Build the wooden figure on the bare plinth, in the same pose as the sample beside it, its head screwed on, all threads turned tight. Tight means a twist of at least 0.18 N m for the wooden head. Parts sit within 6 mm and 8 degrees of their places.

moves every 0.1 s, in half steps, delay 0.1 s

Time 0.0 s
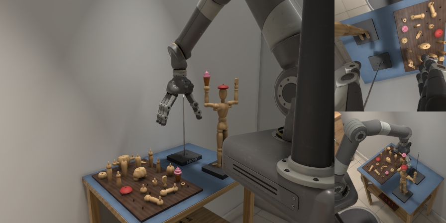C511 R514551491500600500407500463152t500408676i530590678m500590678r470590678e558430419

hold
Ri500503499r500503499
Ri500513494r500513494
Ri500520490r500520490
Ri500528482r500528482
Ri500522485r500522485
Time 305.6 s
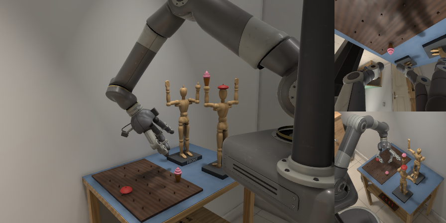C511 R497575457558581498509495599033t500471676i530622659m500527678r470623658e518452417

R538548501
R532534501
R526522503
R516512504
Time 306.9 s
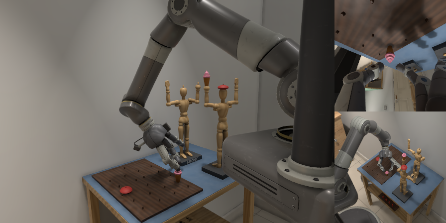C511 R507590458558582498511495599033t500471676i530622659m500527678r470623658e517457422

R500538500
R499538502
R500534500
R500528500
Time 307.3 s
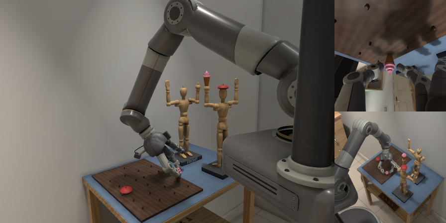C511 R507597458558581497511495599033t500471676i530622659m500527678r470623658e515461424

R500522500e500514513
R500514500e503508510
R500508500
hold
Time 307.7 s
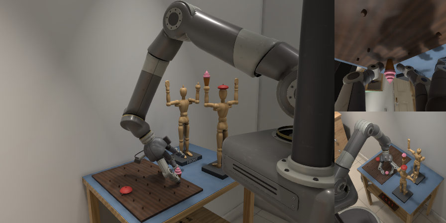C511 R507602458558582498511495599033t500471676i530622659m500527678r470623658e514465426

R500502500
R502500501
hold
hold
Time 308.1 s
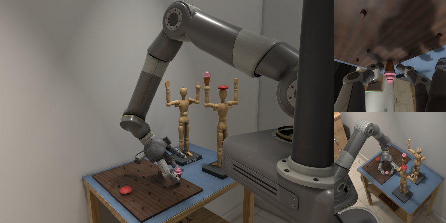C511 R507602458558582498511495599033t500471676i530622659m500527678r470623658e514465426

Rt500504500i500502498m500495500
Rt500505500m500494500
hold
Rt500505500i500503497m500494499
Rt500505500m500494500
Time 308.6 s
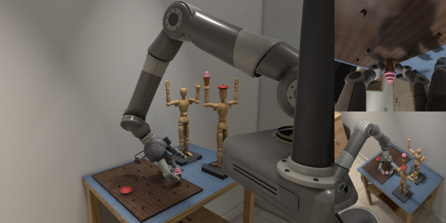C511 R507602458558582498511495599023t500475676i530621660m500522678r470623658e514465426

Rt500505500m500494500
Rt500501500m500499500
Rt500504498i500502498m500492496r500499500
Rt500508497i500498501m500486494r500496503
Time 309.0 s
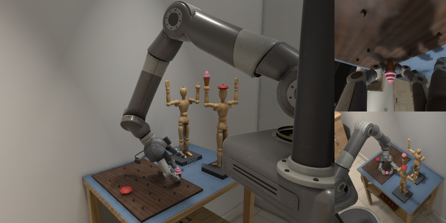C511 R507602458558582498511495599019t500477676i530621661m500520679r470623658e514465426

Rt500511495i500494504m500482492r500492506
Rt500511496i500493505m500484493r500493506
Rt500511496i500495503m500483493r500495504
Ri500498501r500497502
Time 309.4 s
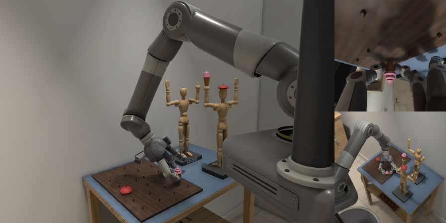C511 R507602458558582498511495599016t500478675i530609669m500518677r470611668e514465426

Ri500501499
Ri500503498
R500498500r500498501
R500484500r500497502
R503466499
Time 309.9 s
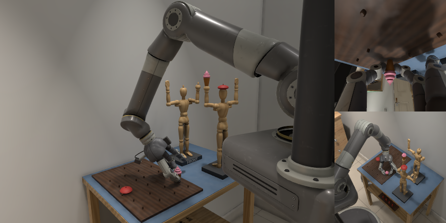C511 R507602458558582498511495599016t500478675i530604673m500518677r470608670e514465426

R505442498i500503498r500496502
R508424496r500498501
R510408495
R513400494r500497501
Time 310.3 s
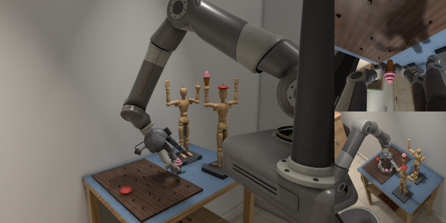C511 R508590457557582498511495599016t500478675i530605672m500518677r470604672e518456423

R514398497
R513396499
R515396499r500495502
R515398499
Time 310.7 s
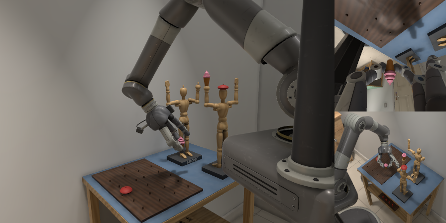C511 R511568457557582498511495599016t500478675i530605673m500518677r470601674e527442415

R516398504r500495502
R514398507497500497500
R516398510
R516398514
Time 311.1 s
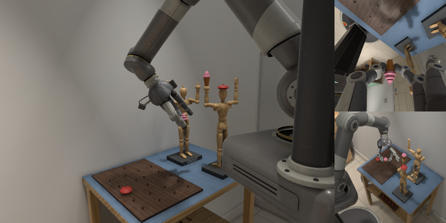C511 R514545457557582498510496599016t500478675i530605673m500518677r470596675e537432407

R518400521
R518404532
R518410545
R518416556
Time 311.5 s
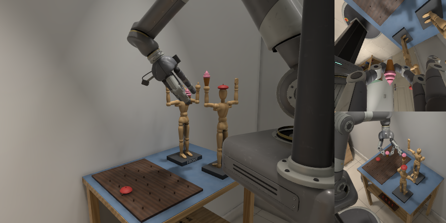C511 R518523462557582497511496599016t500478675i530605673m500518677r470596676e544427402

R519426569
R521440582
R521458593
R521474599500500496500
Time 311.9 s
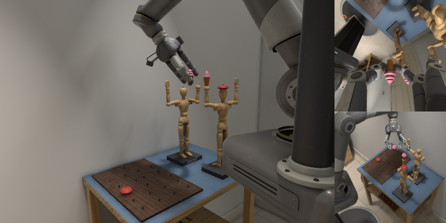C511 R522507476557582497511496599016t500478675i530605673m500518677r470595676e545427405

R521488604
R522498602
R526506593
R529512583
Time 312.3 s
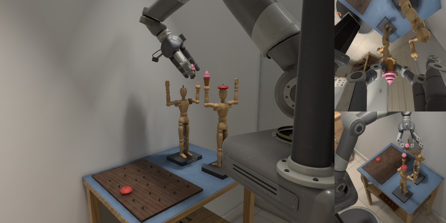C511 R527503498558581496511497599016t500478675i530605672m500518677r470595676e540436418

R528512570
R525512558
R521508542
R517506530
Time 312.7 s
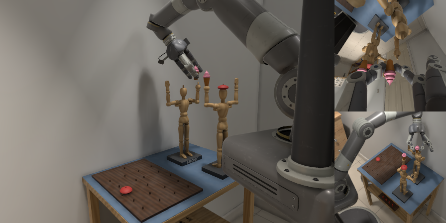C511 R533505513559581496511497599016t500478675i530605672m500518677r470595676e538445429

R510504519
hold
R501500503
hold
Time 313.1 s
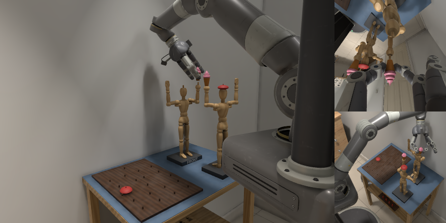C511 R535506518559581497511496599016t500478675i530605672m500518677r470595676e538447432

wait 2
R503502499
R503506499
R502508501
R502508501
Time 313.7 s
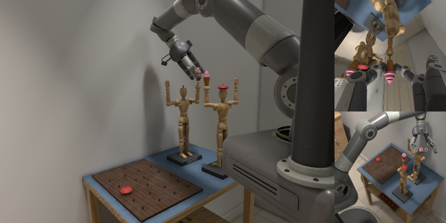C511 R535507518559581497511496599016t500478675i530605672m500518677r470595676e539447431

R500508500
R500508500
R500510500499500502500
R500510500
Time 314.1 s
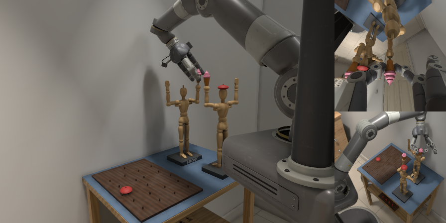C511 R535508518559581497511496599016t500478675i530605672m500518677r470595676e539447432

R500510500
R501510498e507500505
Re508498503
R500502500
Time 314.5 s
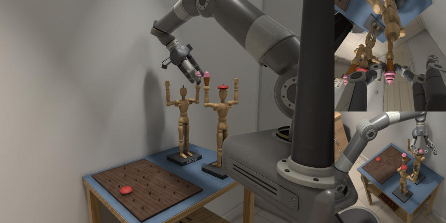C511 R535511518558581496511497599016t500478675i530605672m500518677r470595676e540447432

hold
hold
hold
hold
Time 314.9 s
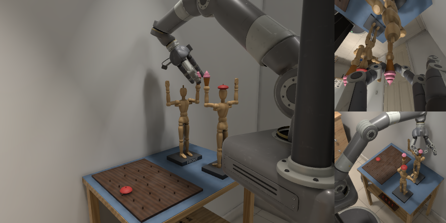C511 R535511518558581496511497599016t500478675i530605672m500518677r470595676e540447432

R499502497
hold
hold
hold
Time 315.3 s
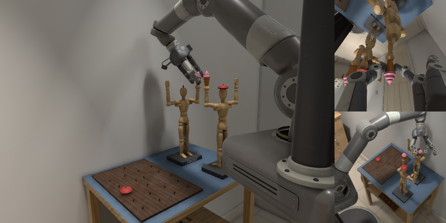C511 R535511517558581496511497599016t500478675i530605672m500518677r470595676e540447432

Rt500508497m500487495
Rt500503499i500501499m500496499
Rt500499500i500501500m500501500
Rt500498500m500502500
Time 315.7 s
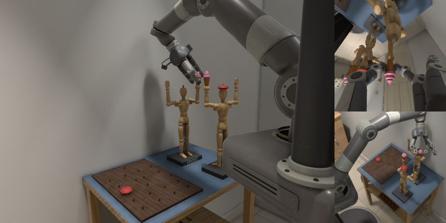C511 R535511517558581497511497599016t500478675i530604673m500518678r470595676e540447432

Rt500496500i500502499m500503500
R500500500t500495500m500504500
Rt500494500i500510493m500506500r500514493
Rt500496500i500514490r500520488
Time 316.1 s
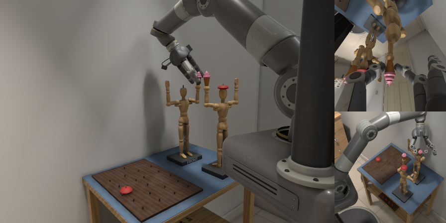C511 R535511517558581496511497599023t500475675i530605672m500521678r470595676e540447432

Rm500504500r500520488
Ri500510492r500516489
Ri500507494r500511492
Ri500506495r500507494
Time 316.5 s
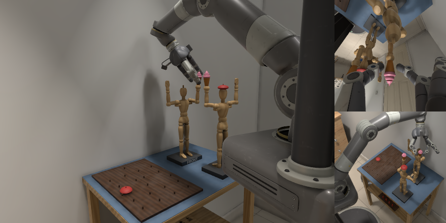C511 R535511517558581496511497599032t500471675i530619662m500527678r470617663e540447432

hold
Rr500502498
Rr500505496
Rt500499501i500501499
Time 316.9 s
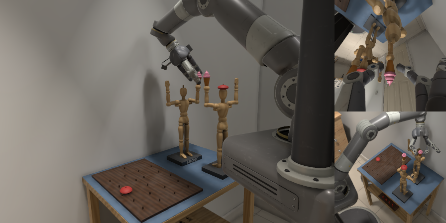C511 R535511517558581496511497599032t500471675i530624658m500527678r470621661e540447432

Rt500490504m500509503r500504496
Rt500470507m500530506r500501499
Rt500450504m500550503
Rt500446498i500502498m500552498
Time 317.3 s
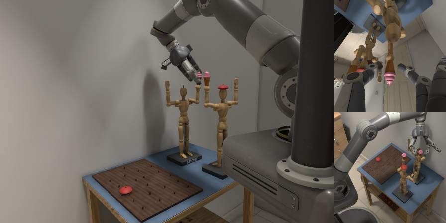C511 R535511517558581496511497599050t500463679i530623658m500536681r470625656e540447432

Rt500462495m500538494
hold
Rt500488495
hold
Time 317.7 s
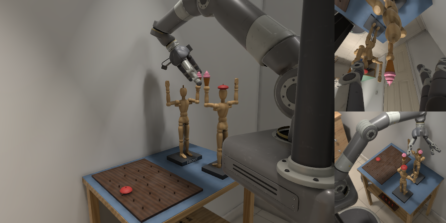C511 R535511517558581496511497599152t500413678i530623659m500588679r470625656e540447432

R498498499t500500498i500502498m500497500
R495484496t500511499m500488500
R491466490
R488444481t500511499m500490499
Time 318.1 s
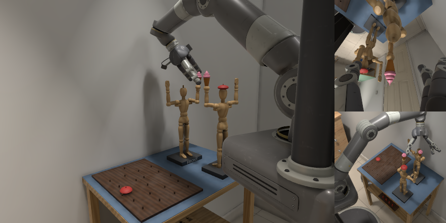C511 R535510517558581496511497599150t500412676i530622659m500586679r470625656e540447432

R485428471t500508499m500490499
R484428456500498500500t500507500m500489500
R482442440499496502500t500506500m500488500
R474466425500490504500t500507500m500488500
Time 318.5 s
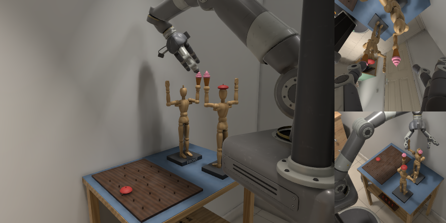C511 R531496511558582497510496599124t500424676i530622659m500571678r470625656e539442426

R463492414500484506500t500507500m500488500
R452516410499480508500t500508500m500488500
R446530414498478510500t500508500m500488500
R444538420498476512500t500509500m500488498
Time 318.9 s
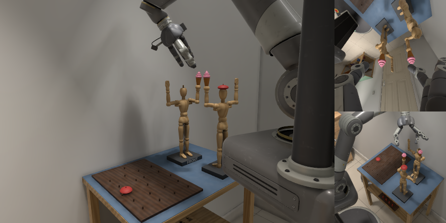C511 R523493493554584504499496600103t500431676i530622659m500557678r470625656e544430411

R442542421497472514500t500509500m500488493
R442548425497470514500t500509500m500488488
R441552429496470516500t500510500m500494493
R442554432496470516500t500510500m500496493
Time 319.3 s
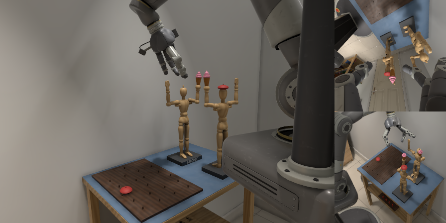C511 R511503476544589513478496597078t500440676i530622659m500541672r470625656e550424399

R445556435494468515500t500509498m500497494
R446560439492466516500t500511491
R446564444492466516500t500512487
R449566447493468514500t500511489
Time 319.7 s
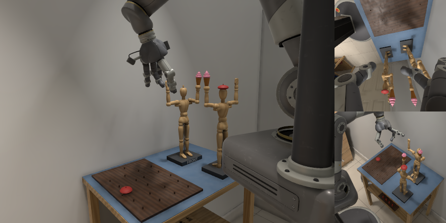C511 R498516461531593519455497589061t500452674i530622659m500536663r470625656e553421393

R450568450491468514500t500505499i500501499m500496498r500497502
R451574454489466513500t500497503i500503497m500500499r500499500
R453578459489466513500t500499498m500501500
R454582462489468513500t500501496i500503497m500500501r500502499
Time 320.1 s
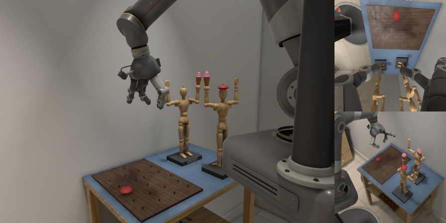C511 R485534449515597518432497573051t500460667i530621660m500534661r470623658e550422394

R457588465489468513500t500504498i500501499m500495499r500499502
R459592472488468510500t500501496i500503497m500501500r500501500
R461594477488470510500i500505496m500502500
R464598482488472508500
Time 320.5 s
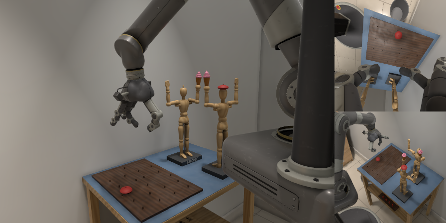C511 R476551442506599513418497557046t500462663i530620661m500532661r470624658e545425398

R466600488488474508500
R469602493491476507500i500501499
R471600498492478505500
R471594502492484504500
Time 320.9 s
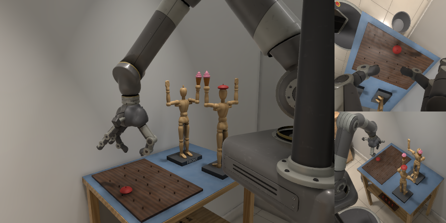C511 R468572438499600505408497540050t500462660i530625657m500536662r470624657e535434409

R474588507494488504500
R478574509
R481560510
R483544511
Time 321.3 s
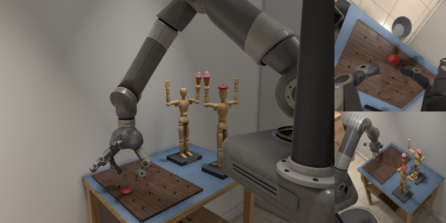C511 R462591438497600500405497531051t500462660i530625657m500536662r470624657e525446419

R488532510
R493518508
R496508505
hold
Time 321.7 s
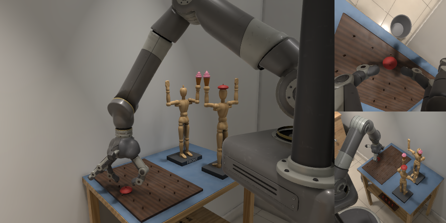C511 R459599440496600501405496531051t500462660i530625657m500536662r470624657e521452422

hold
hold
hold
R500508500e499506508
R500516500
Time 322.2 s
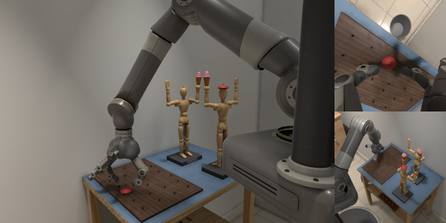C511 R459599440496600501405496531051t500462660i530625657m500536662r470624657e521453422

R502524501
R502528501
R500526500
R500522500
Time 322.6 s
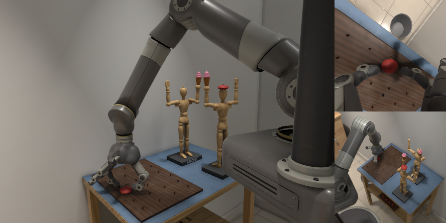C511 R459605441496600501405496531051t500462660i530625657m500536662r470624657e519456424

R500516500
R500512500
hold
R500506500
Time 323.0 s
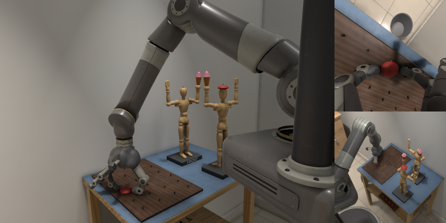C511 R459608440496600501405496531050t500462659i530625657m500536662r470624657e517458424

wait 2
Rt500504499m500496498
Rt500505499m500495498
hold
R497502501m500495500
Rm500495500
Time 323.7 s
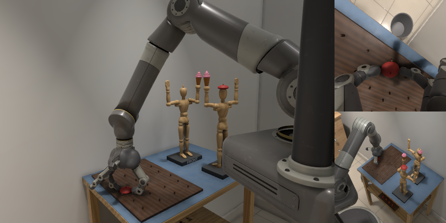C511 R459608440497600501405497531043t500465658i530625657m500532660r470624657e517458424

Rt500503500m500495500
Rt500504500i500499501m500498499r500499500
Rt500506499i500494505m500496498r500496503
Ri500493506r500493506
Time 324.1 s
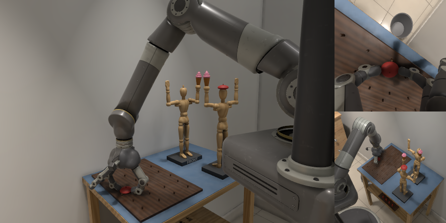C511 R459608440496600501405496531040t500466658i530625657m500529660r470624658e517458424

Ri500493506r500494505
Ri500492506r500496503
Ri500492506m500495498r500497502
Ri500492505r500497502
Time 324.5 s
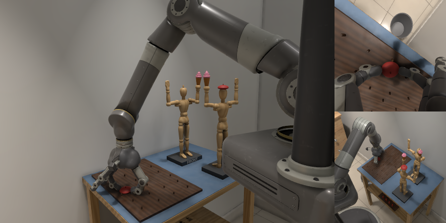C511 R459608441496600501405496531039t500468658i530617664m500530660r470614666e517458424

R502500501i500492505
R502484501
R504466501i500493504
R505440504501502498500i500494503
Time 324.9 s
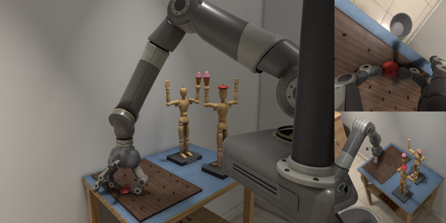C511 R459607441496600501405496531036t500469658i530607670m500528659r470609669e518457424

R509420510501504498500t500503499i500495503
R512404515500506500500i500496502m500496499r500503498
R516398521498508499500
R519396524498508499500
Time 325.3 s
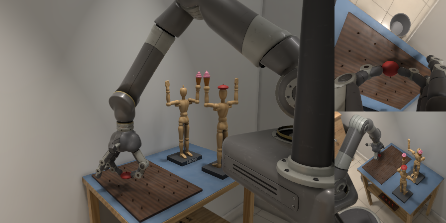C511 R461590443496600502406496534035t500470658i530601673m500528659r470608670e526447421

R520398527500510500500
R522398527500510500500
R525398531498510499500
R527400536499512497500
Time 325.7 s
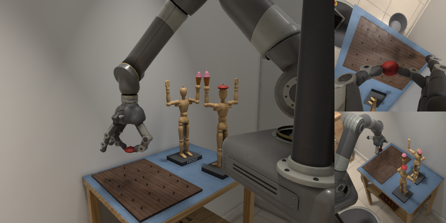C511 R465568448495600502409495540035t500470658i530600674m500528659r470610669e538435415

R529402538499512497500
R532406540498512499500
R537408545500512500500
R542412549500512500500
